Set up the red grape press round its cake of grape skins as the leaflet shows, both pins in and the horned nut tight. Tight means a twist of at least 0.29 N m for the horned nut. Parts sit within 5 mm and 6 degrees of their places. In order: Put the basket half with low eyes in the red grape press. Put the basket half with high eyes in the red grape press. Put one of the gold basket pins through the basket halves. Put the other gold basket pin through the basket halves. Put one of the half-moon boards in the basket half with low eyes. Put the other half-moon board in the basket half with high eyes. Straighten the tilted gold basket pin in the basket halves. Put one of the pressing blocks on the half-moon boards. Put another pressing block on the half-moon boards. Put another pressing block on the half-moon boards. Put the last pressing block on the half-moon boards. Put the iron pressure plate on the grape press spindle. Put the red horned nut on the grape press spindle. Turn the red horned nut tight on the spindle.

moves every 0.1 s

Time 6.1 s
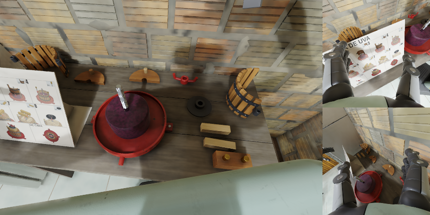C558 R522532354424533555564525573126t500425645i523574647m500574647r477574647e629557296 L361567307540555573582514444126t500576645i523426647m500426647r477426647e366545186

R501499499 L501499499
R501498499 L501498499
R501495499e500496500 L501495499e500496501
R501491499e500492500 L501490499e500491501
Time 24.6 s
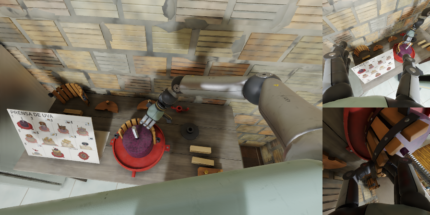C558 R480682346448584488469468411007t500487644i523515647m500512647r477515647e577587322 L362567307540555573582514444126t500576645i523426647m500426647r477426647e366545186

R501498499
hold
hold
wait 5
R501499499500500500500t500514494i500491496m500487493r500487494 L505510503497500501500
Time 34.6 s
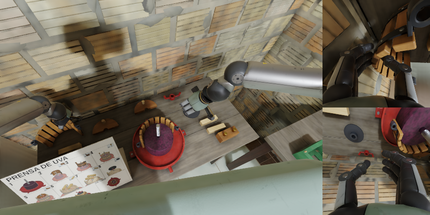C558 R534651352476591535418500442028t500476645i523522647m500522647r477522647e621566304 L362690351460587528489526404014t500517645i523486647m500485647r477486647e373583270

Lt500495500i500505500m500501500r500505500
Lt500495500i500505500r500503500
Lt500500499i500505500r500500499
Lt500501499i500505500m500500499r500500499
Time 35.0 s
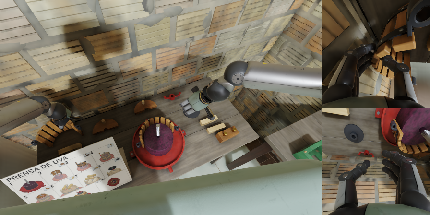C558 R534651352476591535418500442028t500476645i523522647m500522647r477522647e621566304 L362690351460587528489526404012t500515645i523491647m500485647r477487647e373582270

Lt500493497i500503498m500505498r500505498
Lt500483493i500507496m500510496r500511496
Lt500480491i500508495m500511496r500512496
Lt500480491i500509496m500511496r500512496
Lt500479489i500511495m500513495r500513495
Lt500477488i500512495m500514495r500515494
Lt500476487i500513494m500515494
L501497498
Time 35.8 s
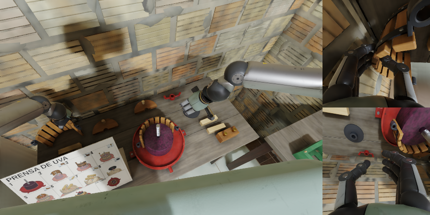C558 R534651352476591535418500442028t500476645i523522647m500522647r477522647e621566304 L362690351460587528489525404007t500512644i523492646m500487647r477489647e373583270

hold
hold
hold
L501489499
L501478498500500500500
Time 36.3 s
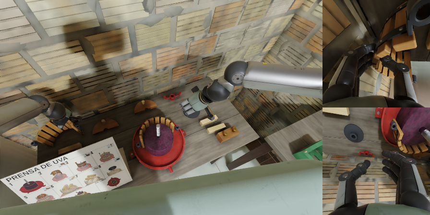C558 R534651352476591535418500442028t500476645i523522647m500522647r477522647e621566303 L362687350460587528488525404007t500512644i523492646m500487646r477490646e372582269

L503464497501502500500
L504454494500505500500
L506447492499507501500i500515493m500512495r500510495e485474488
L507444490499509501500
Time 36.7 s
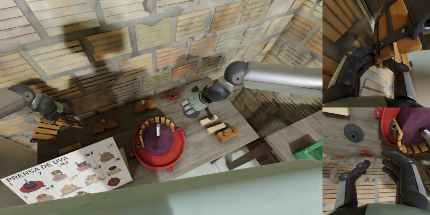C558 R534651352476591535418500442028t500476645i523522647m500522647r477522647e621566304 L364668348462587532480526405007t500513645i523492646m500489646r477493646e366573263

L509444489499510501500t500474486i500514494m500511496r500508497
L511445489499511501500
L516448489499514501500
L523451490499517502500
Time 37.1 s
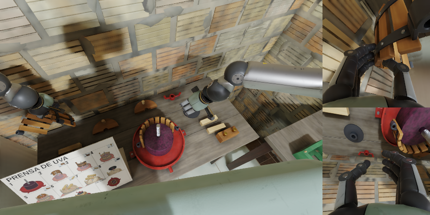C558 R534651352476591535418500442028t500476645i523522647m500522647r477522647e621566304 L370645344468587538462525411007t500513645i523492646m500489646r477493646e360563254

L531455491499520502500
L538461492498523502500
L543470494498524502500e499490501
L546477495499525502500e501491504
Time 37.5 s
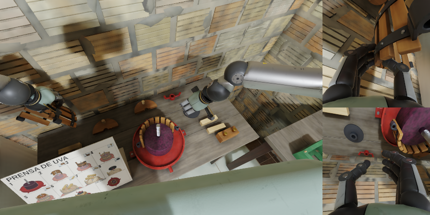C558 R534651352476591535418500442028t500476645i523522647m500522647r477522647e621566304 L387631341481587545434523429007t500513645i523492646m500489646r477493646e358558250

L548482496500525502500
L548485497500525502500
L547487497500524502500
L548487497500525502500
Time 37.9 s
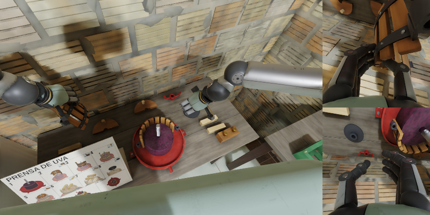C558 R534651352476591535418500442028t500476645i523522647m500522647r477522647e621566304 L408626340496587550412520458007t500513645i523492646m500489646r477493646e359556252

L547487497500524502500
L547486496501524502500t500473485r500508496
L547487494501525502500
L545487492501525502500e506497517
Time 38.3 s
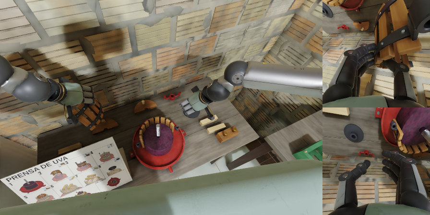C558 R534651352476591535418500442028t500476645i523522647m500522647r477522647e621566304 L428621339513587549402518494007t500513645i523492646m500489646r477493646e361557258

L544487488501525502500e507496517
L542487485502524502500e506496515
L541487481502524502500
L539487478502524501500
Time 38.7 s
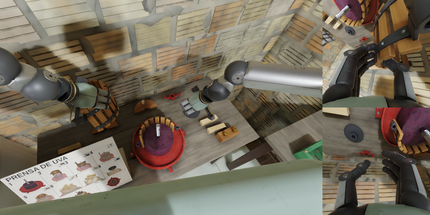C558 R534650352476591535418500442028t500476645i523522647m500522647r477522647e621566304 L447616332528586543406515530007t500513645i523492646m500489646r477493646e363555265

L538487476502524501500
L537487475502525501500
L537487473502525501500
L536487473502524500500
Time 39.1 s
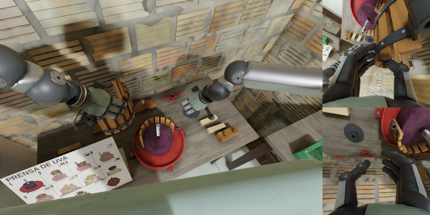C558 R534650352476591535418500442028t500476645i523522647m500522647r477522647e621566304 L464611321541586532423513563007t500513645i523492646m500489646r477493646e366554271

L536487473502524500500
L537488472502524500500
L537488473503524500500e517494524
L536490474503524500500e519494525
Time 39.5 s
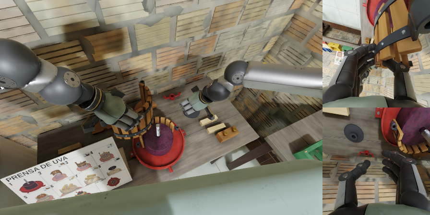C558 R534651352476591535418500442028t500476645i523522647m500522647r477522647e621566304 L480607309549585517452511587007t500513645i523492646m500489646r477493646e373552281

L533501476502524499500e519502523
L529514478502524499500t500473484m500510497r500507497
L522530483502523499500
L515543487502520499500
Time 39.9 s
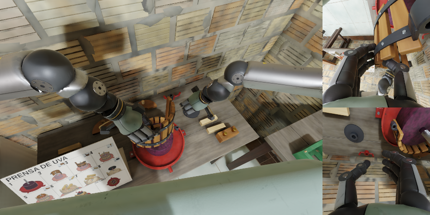C558 R534651352476591535418500442028t500476645i523522647m500522647r477522647e620566304 L492617301553585500485509598007t500513645i523492646m500488646r477493646e381557290

L508549492502516498500
L505551495502514498500
L501552496502512499500
L499551497502510499500e506526495
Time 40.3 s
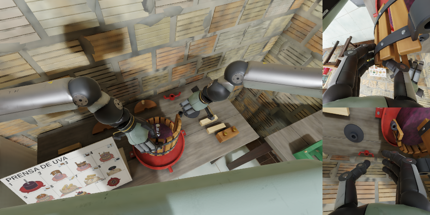C558 R534651352476591535418500442028t500476645i523522647m500522647r477522647e621566304 L495640299553584490506508600007t500513645i523492646m500488646r477493646e385572290

L499542499502507499500e504520495
L499533499501506499500e504515497
L499517499
hold
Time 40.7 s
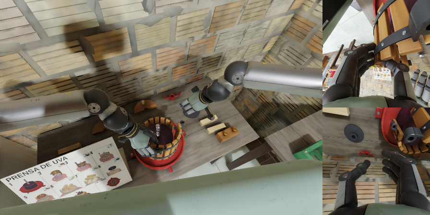C558 R534651352476591535418500442028t500476645i523522647m500522647r477522647e620566304 L494653299552584487513508599007t500513645i523492646m500488646r477493646e387579289

hold
hold
L499498498
L499498499502500499500
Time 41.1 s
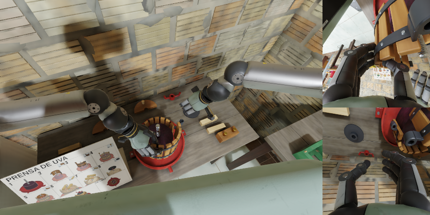C558 R534651352476591535418500442028t500476645i523522647m500522647r477522647e620566304 L494653299552584487513507599007t500513645i523492646m500488646r477493646e387579289

L499504500504499497500
L499515502508497494500
L497524503510497494500
L496528503509497495500
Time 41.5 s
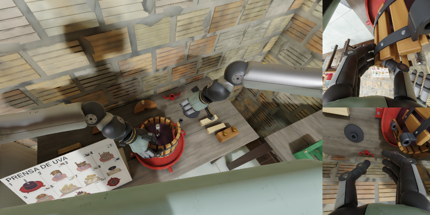C558 R534651352476591535418500442028t500476645i523522647m500522647r477522647e620566304 L494661301558582497510496599007t500513645i523492646m500488646r477493646e383584283

L497528503507498496500
L497529503
L497527503
L498525503
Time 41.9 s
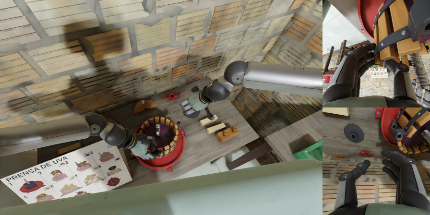C558 R534651352476591535418500442028t500476645i523522647m500522647r477522647e620566304 L493674303560580501509492599007t500513645i523492646m500488646r477493646e383591277

L499520502
L499515501
L498509500
hold
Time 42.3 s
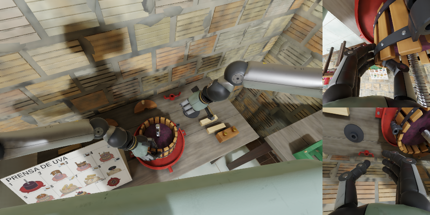C558 R534651352476591535418500442028t500476645i523522647m500522647r477522647e620566304 L493681304560580501508492599007t500513645i523492646m500488646r477493646e385595277

hold
hold
hold
hold
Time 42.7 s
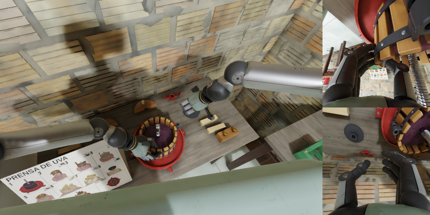C558 R534651352476591535418500442028t500476645i523522647m500522647r477522647e620566304 L493681304560580501508492599007t500513645i523492646m500488646r477493646e385595277

L499499499
L499499499501500499500
hold
hold
